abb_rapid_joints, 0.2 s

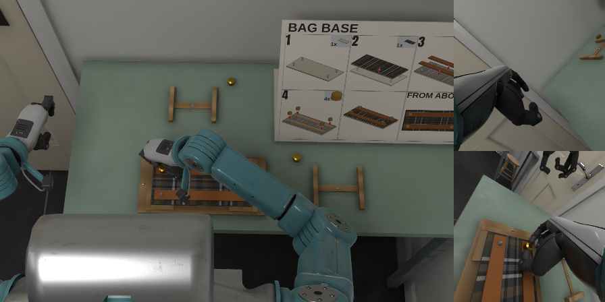R joints 43 14 -58 95 39 -66 -1, 446 38 20, 0 0 -100, 49 87 0, 10, tips 19 30 106, 19 64 108, 7 45 69. L joints 38 70 -56 125 4 -44 72, 504 274 119, 41 -7 -91, -89 16 -42, 19, tips 17 -23 106, 17 -70 108, 6 -43 74. Torso joints 309. Base. Camera -52 -124 1310, 39 2 -92, 3 -100 -1
T_ROB_R: MoveAbsJ [43.2,14.1,-57.7,95.5,39.0,-65.8,-1.0], vmax, fine, tool0;
T_ROB_R: g_MoveTo 9.7;
T_ROB_R: Set_thumb [18.9,29.8,106.1];
T_ROB_R: Set_index [18.5,64.1,107.7];
T_ROB_R: Set_middle [6.6,45.1,69.3];
T_ROB_L: MoveAbsJ [37.9,70.1,-56.4,125.1,4.1,-43.8,71.6], vmax, fine, tool0;
T_ROB_L: g_MoveTo 18.7;
T_ROB_L: Set_thumb [17.2,-23.1,106.4];
T_ROB_L: Set_index [17.0,-70.3,107.8];
T_ROB_L: Set_middle [6.4,-43.3,74.2];
Set_torso [308.5];
Set_base [0.0,0.0,0.0];

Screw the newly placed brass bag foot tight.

T_ROB_R: MoveAbsJ [43.3,14.0,-57.8,95.5,39.0,-65.8,-0.9], vmax, fine, tool0;
T_ROB_R: g_MoveTo 6.7;
T_ROB_R: Set_thumb [6.9,31.8,106.1];
T_ROB_R: Set_index [28.5,61.1,107.7];
T_ROB_R: Set_middle [6.6,45.0,68.6];
T_ROB_L: g_MoveTo 18.8;
T_ROB_L: Set_thumb [16.8,-23.0,106.8];
T_ROB_L: Set_index [16.8,-70.2,107.1];
T_ROB_L: Set_middle [6.4,-43.4,74.2];
Set_base [-0.1,-0.2,0.0];
